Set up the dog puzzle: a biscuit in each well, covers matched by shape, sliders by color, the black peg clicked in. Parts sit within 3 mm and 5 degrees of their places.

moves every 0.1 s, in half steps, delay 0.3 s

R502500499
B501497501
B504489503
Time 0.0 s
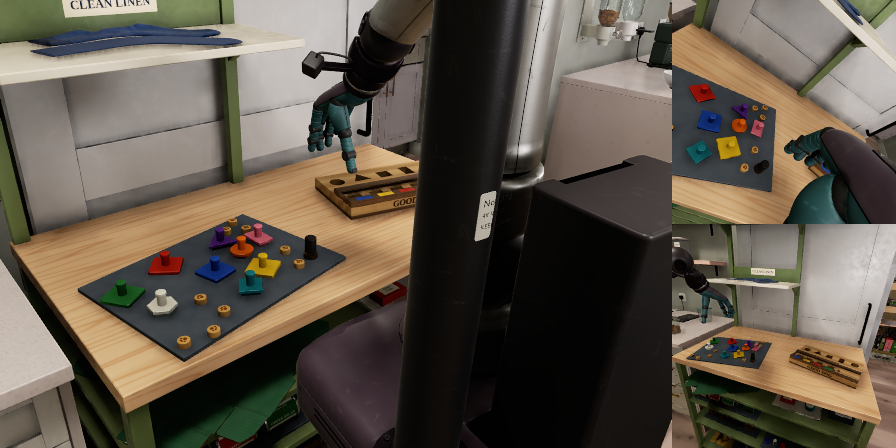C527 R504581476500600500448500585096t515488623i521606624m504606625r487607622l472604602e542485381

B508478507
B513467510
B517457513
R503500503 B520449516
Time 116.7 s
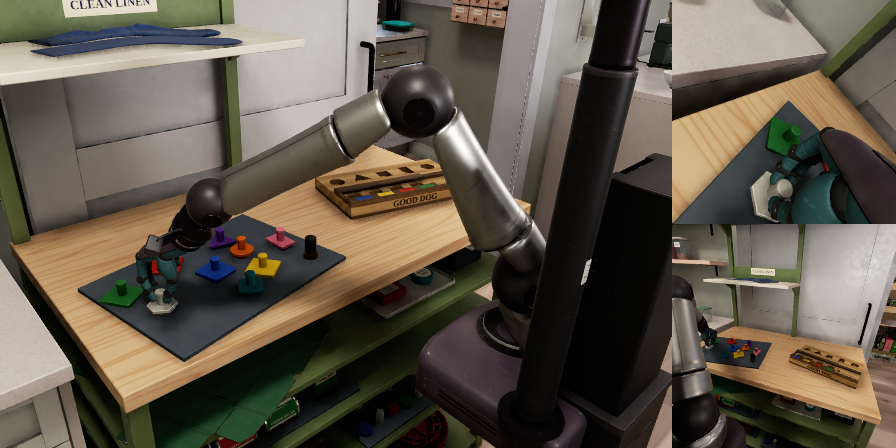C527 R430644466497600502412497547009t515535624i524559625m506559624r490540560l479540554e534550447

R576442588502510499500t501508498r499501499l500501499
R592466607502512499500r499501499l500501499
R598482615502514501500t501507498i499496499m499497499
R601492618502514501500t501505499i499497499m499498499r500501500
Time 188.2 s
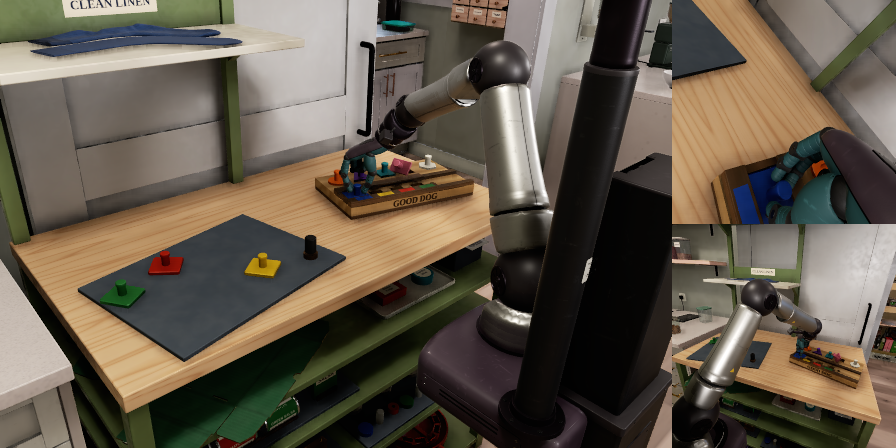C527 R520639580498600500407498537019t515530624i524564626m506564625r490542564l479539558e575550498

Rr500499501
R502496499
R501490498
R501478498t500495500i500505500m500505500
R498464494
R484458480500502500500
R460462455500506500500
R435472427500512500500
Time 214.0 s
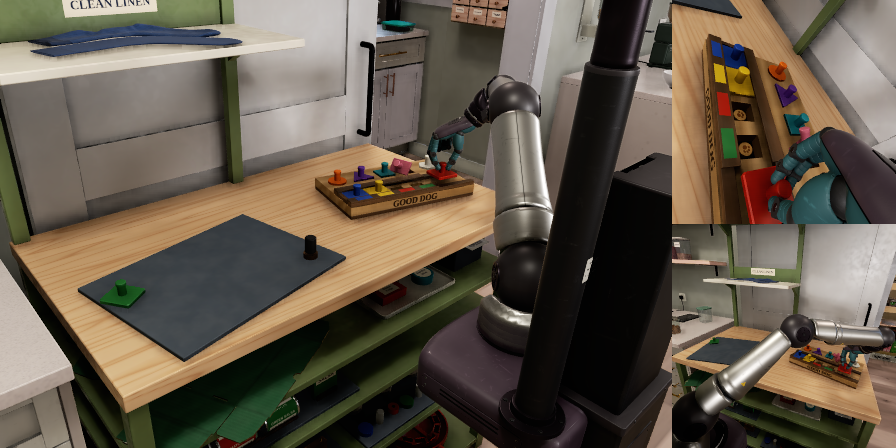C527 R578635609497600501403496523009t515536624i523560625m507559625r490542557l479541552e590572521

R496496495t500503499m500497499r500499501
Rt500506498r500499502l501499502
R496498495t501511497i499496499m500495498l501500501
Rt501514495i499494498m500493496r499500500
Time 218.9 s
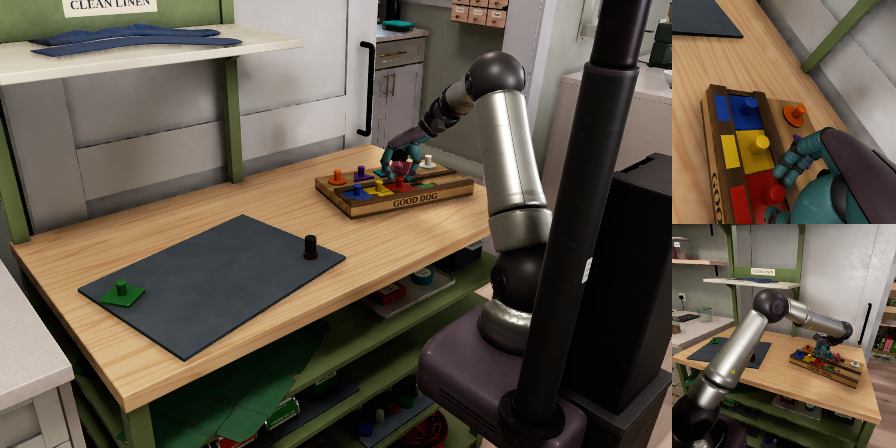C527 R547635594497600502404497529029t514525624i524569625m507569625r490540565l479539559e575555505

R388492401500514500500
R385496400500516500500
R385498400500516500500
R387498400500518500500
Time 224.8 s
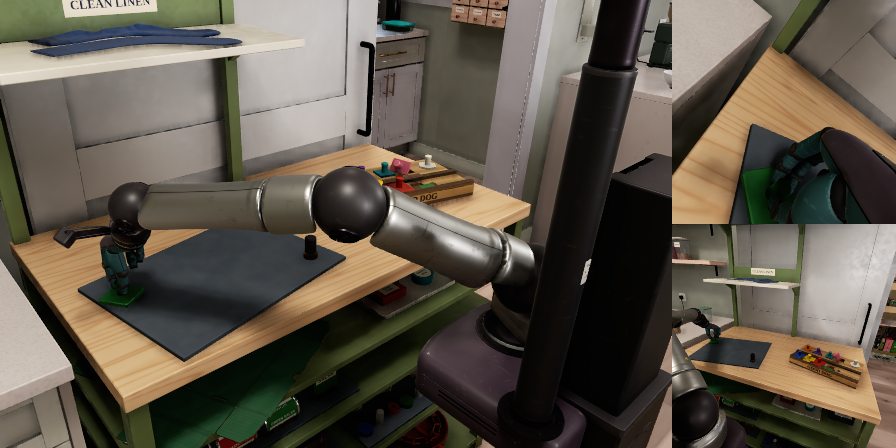C527 R408646476498600503443497582008t516536623i523560625m506558624r490540565l478539558e511580427

R504480501t503525489m499488494r500500497l501500498
R507460502t502521491i498486495m501494498r500500497l501501498
R512430507500498500500t501518493i498487496m501496499l501501498e517476501
R526408517500494500500t500515494i498488496m501498499r500500497l500500498
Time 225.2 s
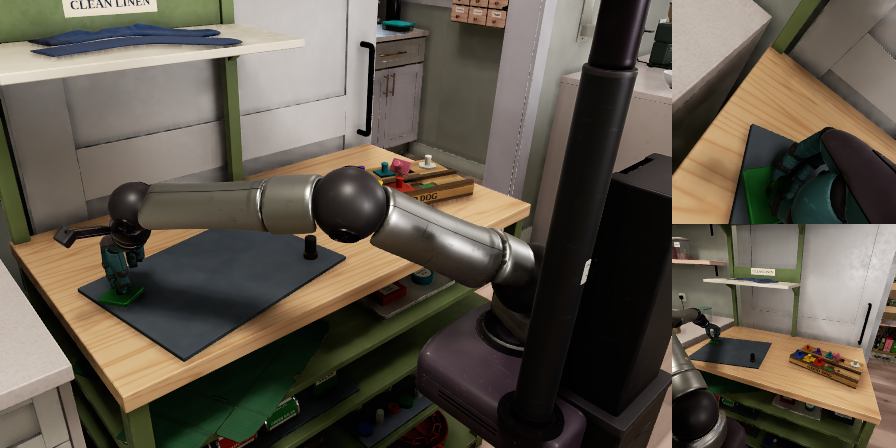C527 R408646476498600503443497582004t516539622i524562625m505553622r490540562l479540556e511580427

R550404537500492500500t499511496i498490497m500499500l500500498
R578414559500490500500t498508497i498491497m500501500r500501498l500500498
R600440577500488500500t498505499i498492498m500501501l500501498
R615466587500486500500t498504499i498493498m500501501r499501499
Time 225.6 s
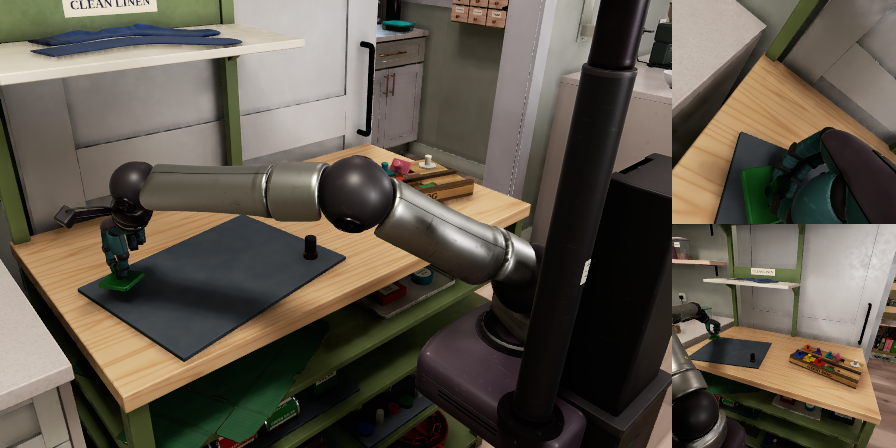C527 R410636477498600503442497581005t517538623i524562626m506553623r490540559l479540553e513576427

R621486592500484500500m501501501r499501499
R623494593500484500500i499494498m501502501l500501499
R626498595500484500500t499503499m501503501r500501499
R626498595500484500500t499502499
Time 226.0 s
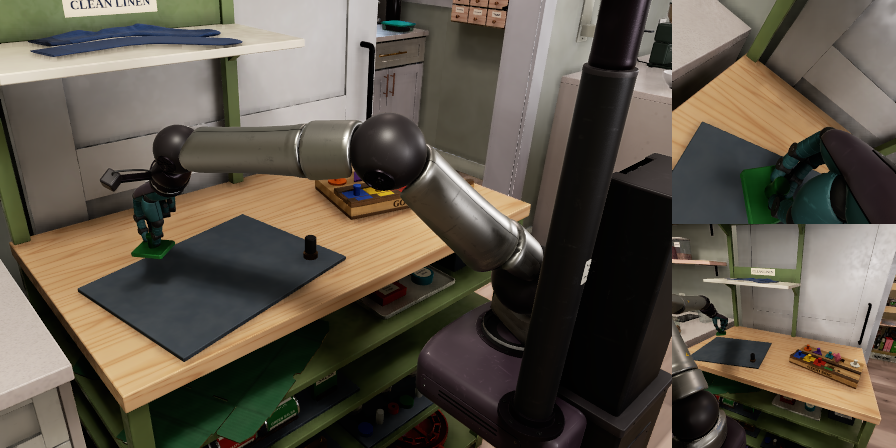C527 R425626489498600502437497578006t515537623i524562626m506554624r490541557l479541551e523562430

R626498595502484499500m500503501r500501500l500500501
R623498593502484499500t500503499
R623498593500484500500t501506498i498491497m500502501
R623498593500484500500t501507498m500501501
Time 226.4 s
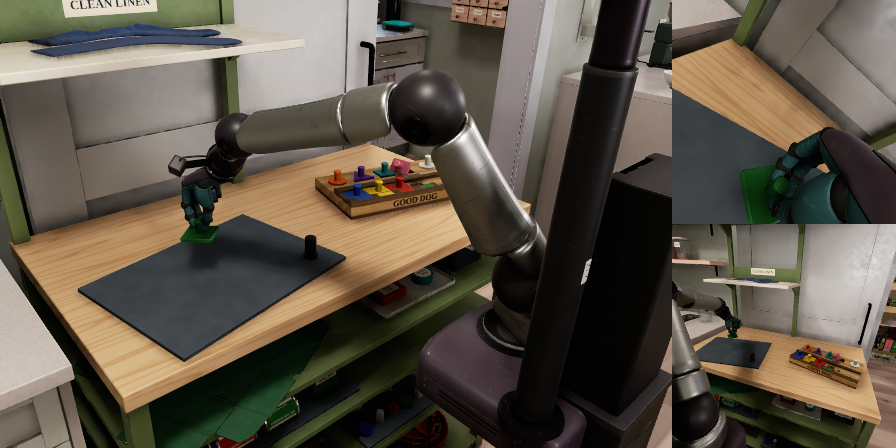C527 R441626502498600502431497572007t515537623i525562626m506554624r490542556l478542551e536550438

R626498595500484500500t501508498i498490497
R626496595500484500500l500500499
R624496595500484500500r500500499e564482554
R624496595500484500500t501506498i498493498e556486548
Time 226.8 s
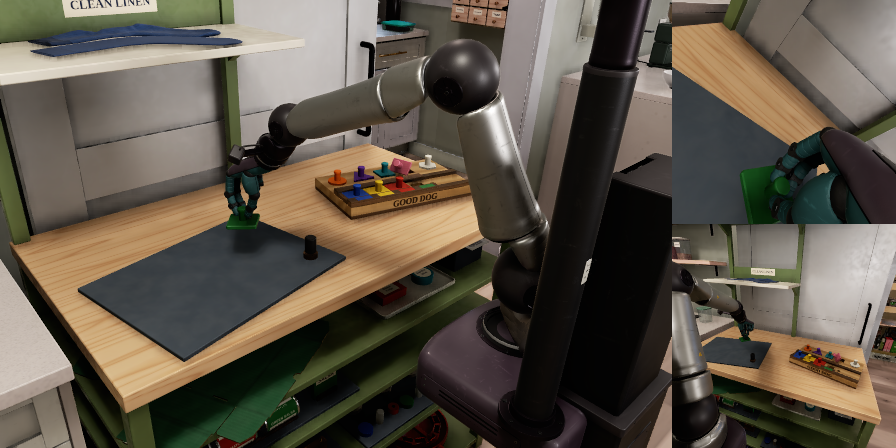C527 R463626519497600502424497565006t515537623i524562625m506554624r490543557l478542551e548542448

R623498593500484500500t501504499m501502501e546492545
R624498595500484500500t501503499i498494498e540494545
R624498595500482500500t501502499i498495498m501503501r500500501l501500501e532500547
R624498595501482502500t501501499e524502547
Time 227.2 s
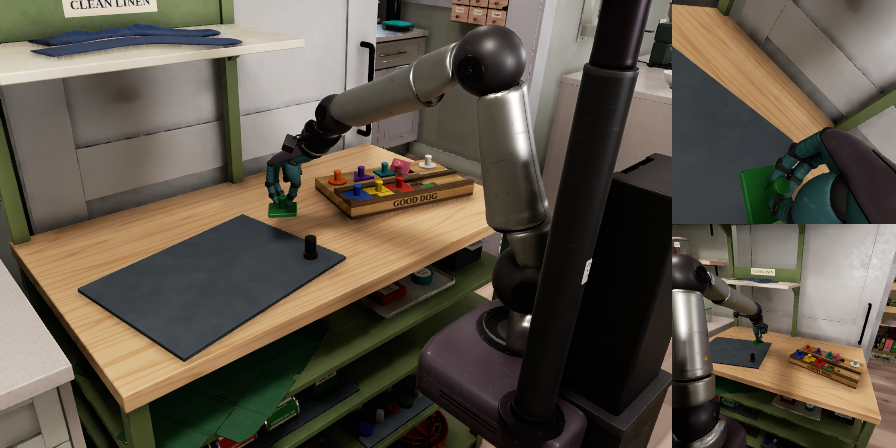C527 R482626533497600502419497559006t515537623i525562626m506554624r490543556l478542551e559538458

R624498595501482502500r500500502l501499502
R624498595500484500500t500505499i498492498m500502501
R624498595502484499500t501511497i499491497m500497499
R624498595502484499500t502517494i499489496m499494497r500500499l500500499
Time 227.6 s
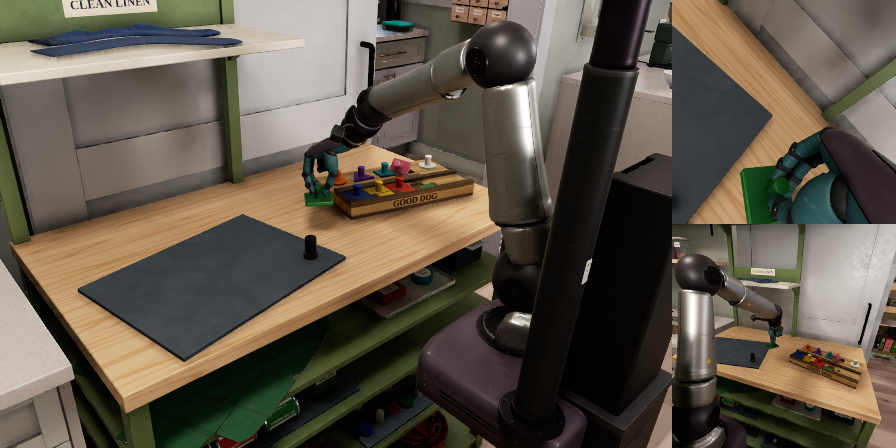C527 R501626548497600501414497551008t515536623i524562625m506555624r490543557l478542551e565538465

R624500595500484500500t503515495i499490497m499495498l500501499
R624500595500484500500t503513496r500501498l500501499
R624498595500484500500m500499500
R625498593500484500500t503509497i498491497
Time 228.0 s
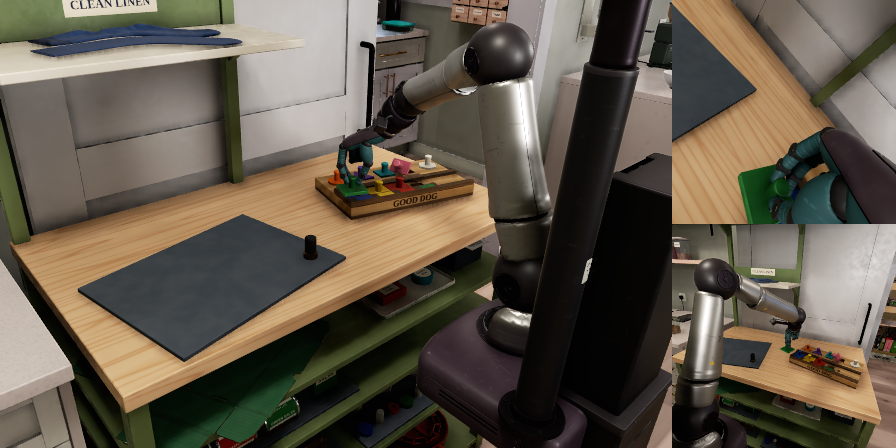C527 R517626561497600501411497545007t514536623i524561625m506555625r490543558l478541552e567539474

R625498593500484500500t503507498i498492498m501501501e521546594
R625500593500484500500t502505499i498493498
R623500593500484500500t502504499i499494498m500502501
R621500594500484500500t501503499i499495498r500499500
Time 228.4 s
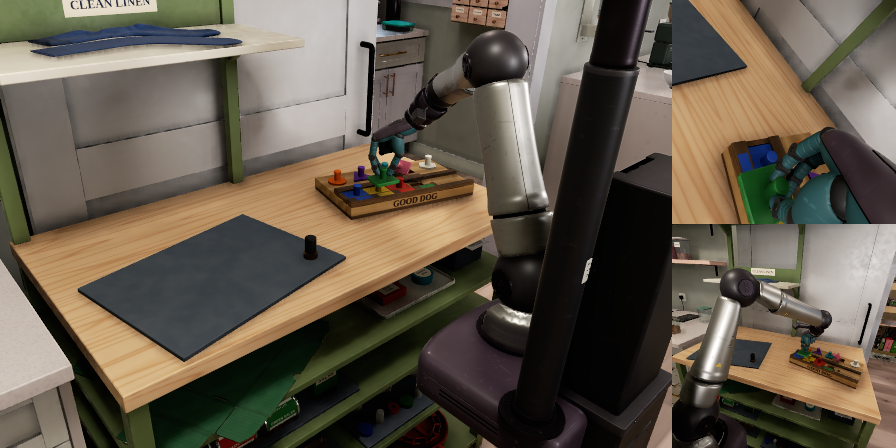C527 R538626578497600501407497535006t515537623i524562625m506554624r490543556l478542551e569544487

R623502593500486500500t501502500i499496499r500499502l501499501
R621506592500488500500t502501500i499497499r500499503l501499502
R611518582i499496499r500499503l501499503
R595532570502494501500i500497499
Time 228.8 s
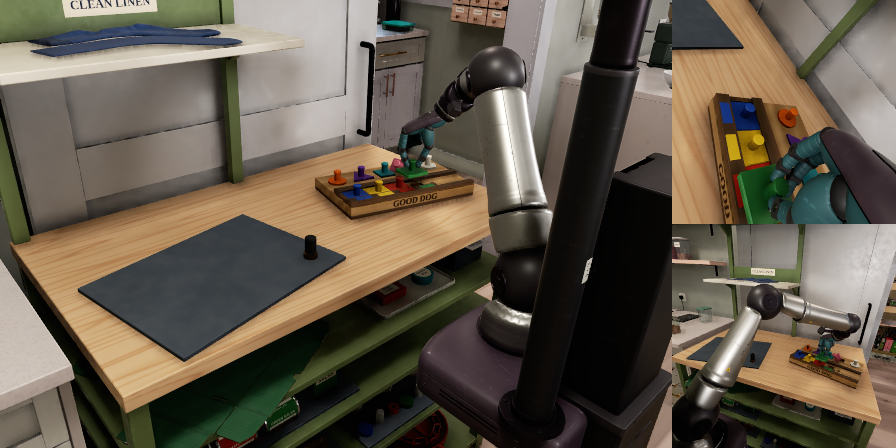C527 R557626593497600500404497527008t515536624i524562625m506555625r490543556l478542551e574553502

R566542547t501501499m500500499r500499502l500499502
R539544528r500499502
R516532512t500503499m500499499l500500502
Rt500504499l500500501
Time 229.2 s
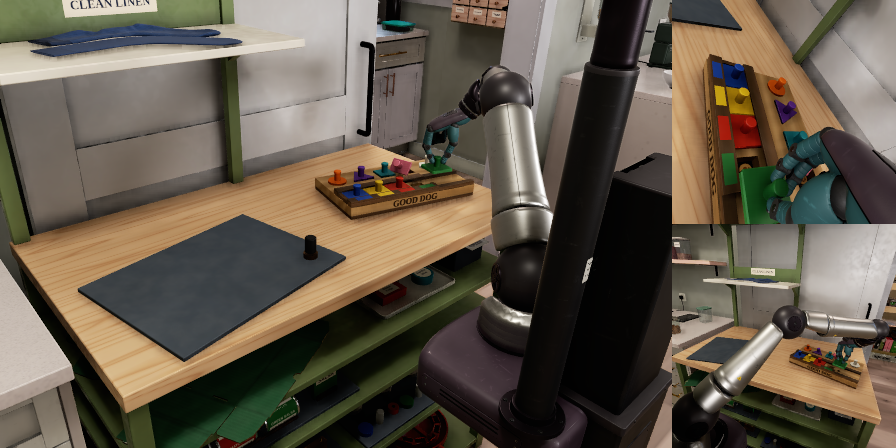C527 R573628605497600500403497523009t516534624i524562625m506556626r490542560l479541554e584566517

Rt501507498i499496499m500498499r500501499l500500499
Rr500501498l500501498
Ri499495499r500500497l501501498
Rt501507498i499494498m500498499r499500497l501501498
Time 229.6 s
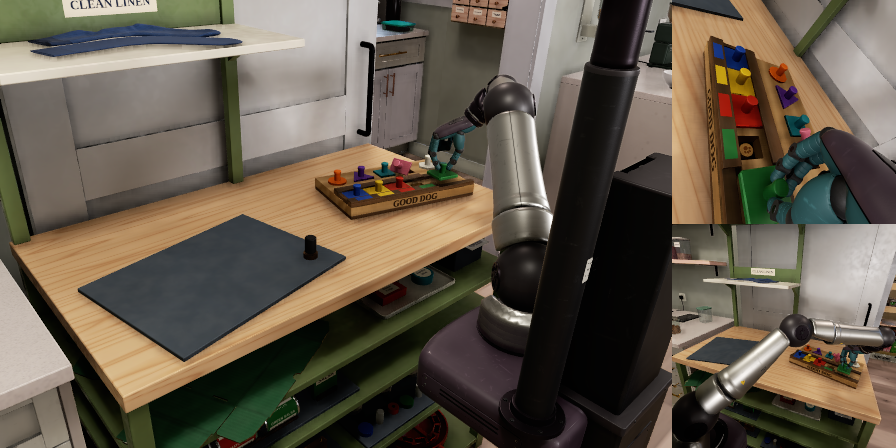C527 R578634609496600501403496522009t515534624i524561625m506555624r490541562l478540556e588572521

Rt501508498i499493498m500497499l500501498
Rt501509498r500501498l500501498
R499498496t502509498m500498500
R496498495t502507498m500499500r500501499l500500499
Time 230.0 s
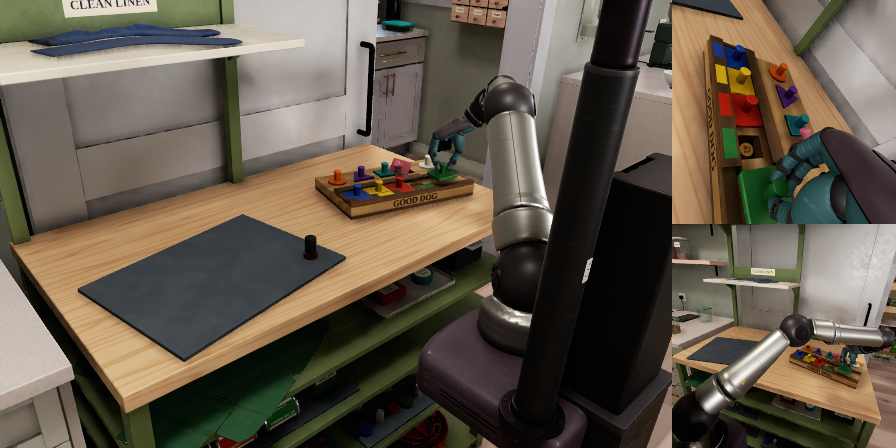C527 R578635609496600501403496522008t516535624i524561625m506555624r490541559l479541554e588572521

Rt502505498i499495498m500501500
Rt501503499i499496499m500501500
Rt501502500r500500501l501499501
Rt501504499i499495498r500499502l501499502
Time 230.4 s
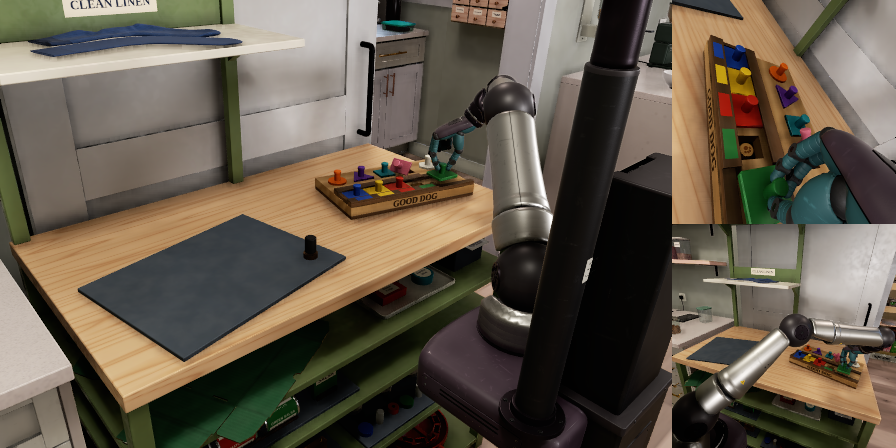C527 R578635609496600501403496522007t516536624i524561626m506554624r490542557l478542551e588572521

hold
Ri499495499r500500501
R499500498498502501500t501505499
R501504502498506501500t501506498i499494498m500499500
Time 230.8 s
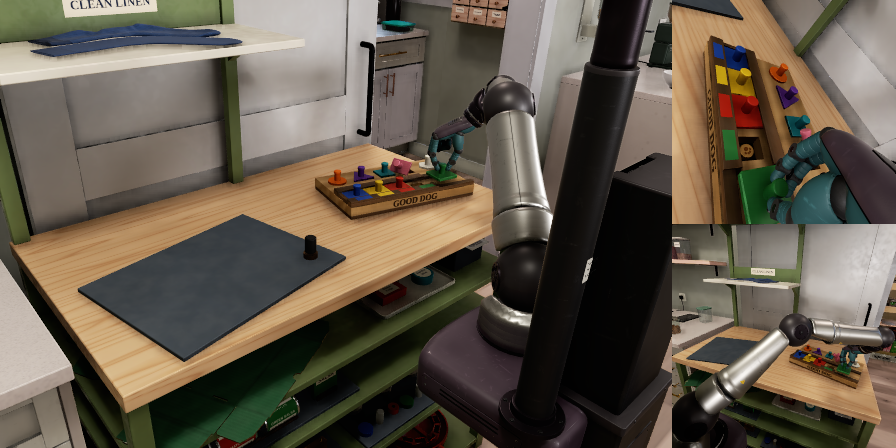C527 R577635609496600501403496522008t516535624i524561625m506555624r490542558l479541553e587572521

R502510506498510501500t501506499i499494498r500500499e492508507
R501514504498508501500t501505499i499495499m500500501
R501516502t501504499i499496499r499500500
R499520498i499496499m500501500r500500501
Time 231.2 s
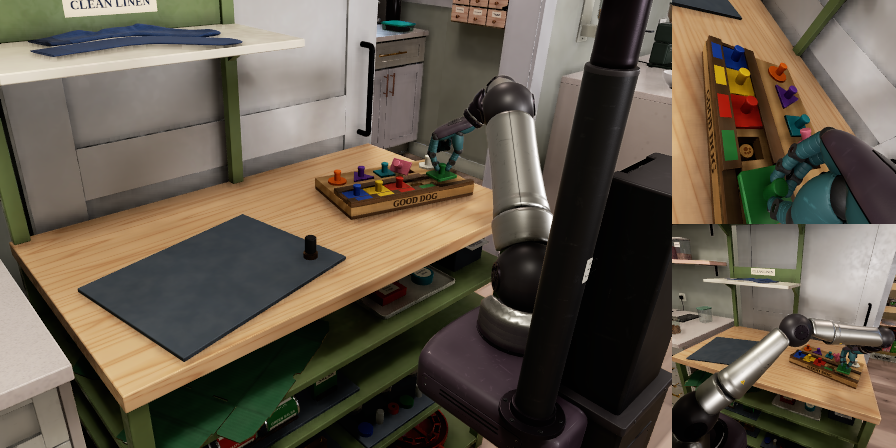C527 R577635609496600500403496524008t515535624i524561625m506554624r490542559l479541553e587572521

R501518498t501503499l500500501
Ri499497499r500500502
Rt501502499r500499502l501499502
Rr500499502
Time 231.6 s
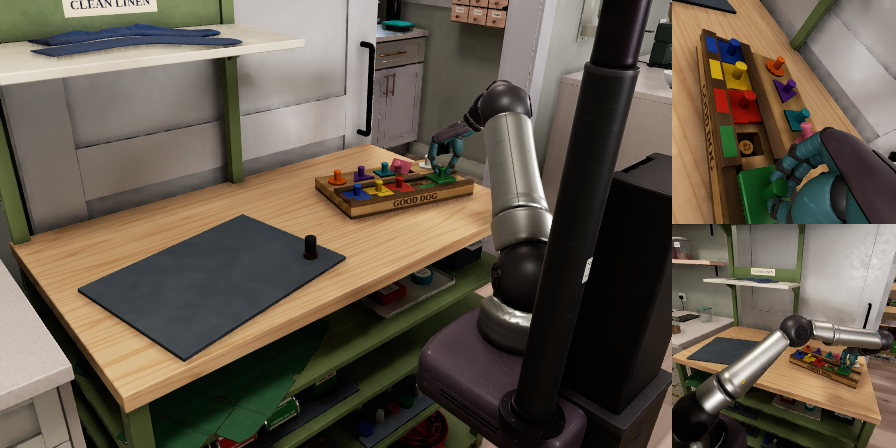C527 R578638609496600499404496526008t515535624i524561626m506555625r490542559l478541553e586573522

hold
Rt501504499m500499500
hold
R494498495
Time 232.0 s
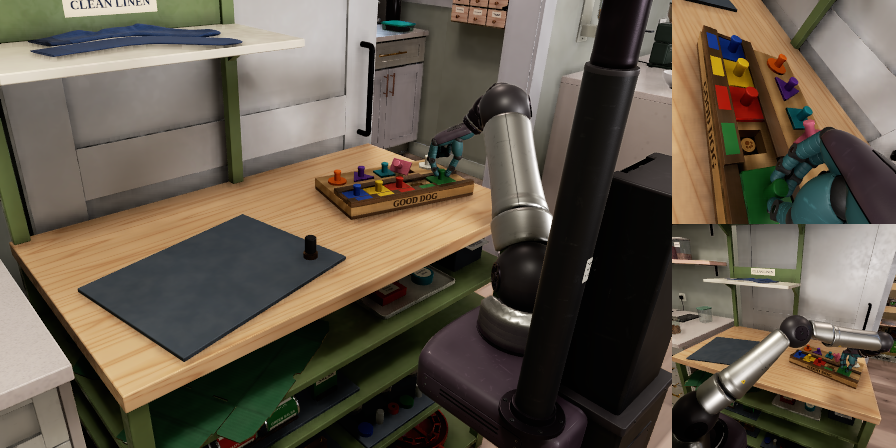C527 R578639609496600500404496526009t515534624i524561626m506555625r490541561l479540555e586573522

R486498489t501505499i499496499r500501499l500501499
R470498484t501506499
R455498474r500501498l500501498
R441498469t501505499
R436498465t501503499
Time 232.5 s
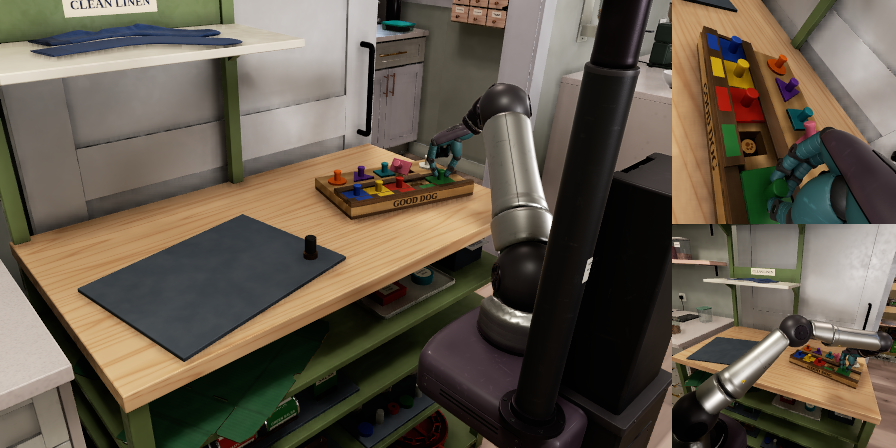C527 R577639609496600499404496526009t515534624i523561626m506555625r490541561l479540555e586573522

R440498467l500500501
R450498471i500497499r500499501
R465498479t501502500i500498500r500500501
R477498486t500501500i499500500r500500499l500500499
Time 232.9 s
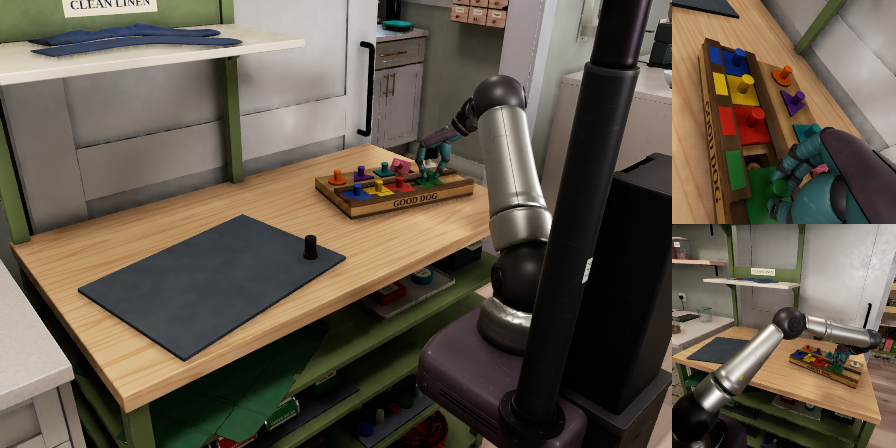C527 R568639605496600500404496526009t515534624i523561626m506555625r490542559l479541554e582568518

Rt500498500i500502500m500502500r500501499
Rt500496500i500504500m500505500
Ri500504500
Rt500498500i500501500m500506500r500499502l501500501
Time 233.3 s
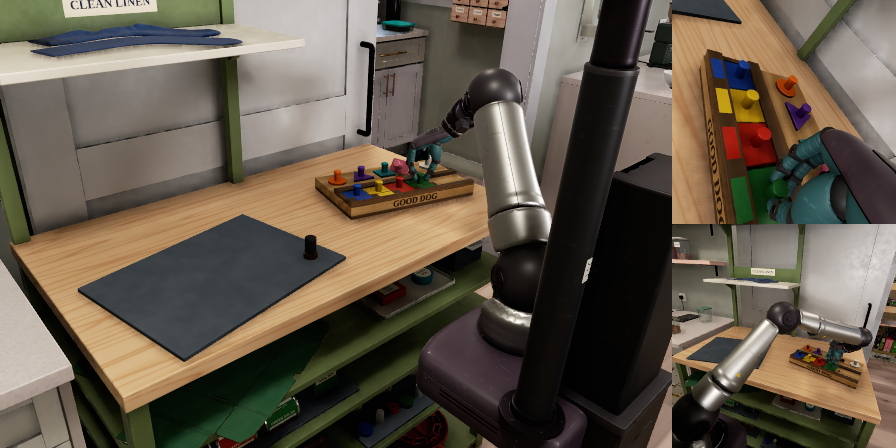C527 R562639602496600500404496526010t515534625i523562626m506555625r490542559l478541554e578565515

Rr500498503l500500502
Rm500503501r500499504
Rr500499504l500500502
Rm500501500r500500502
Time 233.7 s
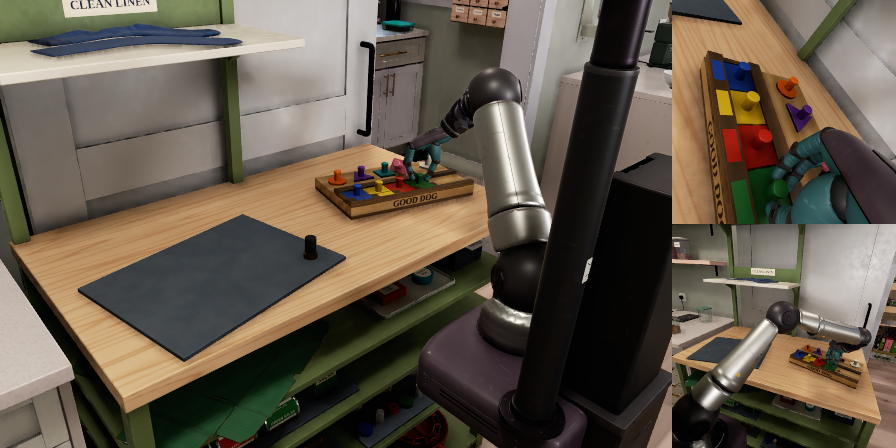C527 R562639602496600499404496526018t515530624i523565626m506561625r490542560l478541554e578564515

Rr500500502l500500502
Rr500500502
R502500499l501498503
hold
Rl500499501
hold
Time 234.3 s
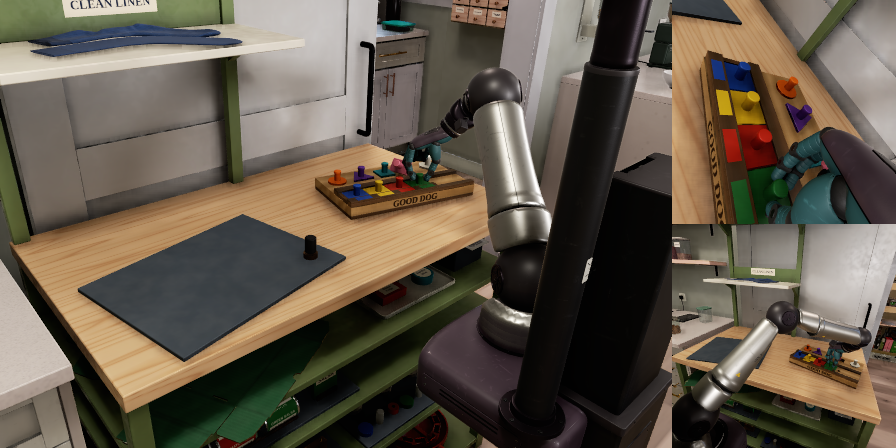C527 R562639602496600500404496526019t515530624i523564626m506563625r490540565l478541557e578564515

hold
R499492496l501500500
R499484496t500494500i500505499m500506500
R499468496t500493500i500506499m500507500
R495456491t500494500
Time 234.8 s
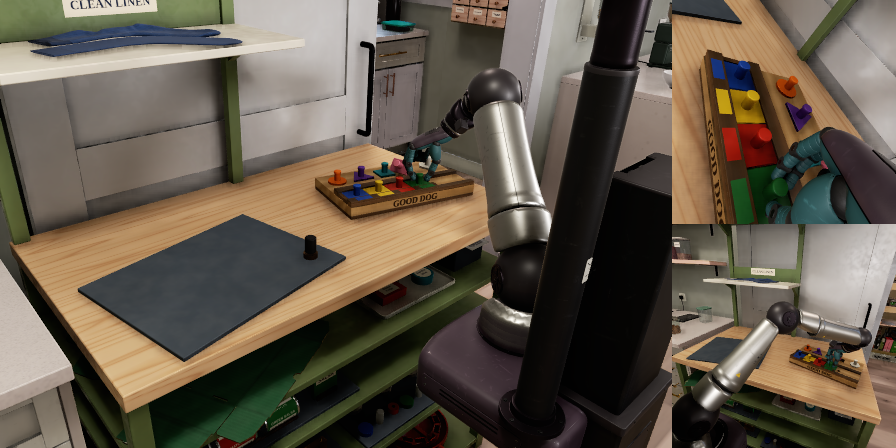C527 R562639602496600500404496526019t515530624i523564626m506563625r490540566l478539559e578565515

R476452467i500503500
R453456439500498500500e471448444
R429470408500496500500e461434422
R413484388502494499500
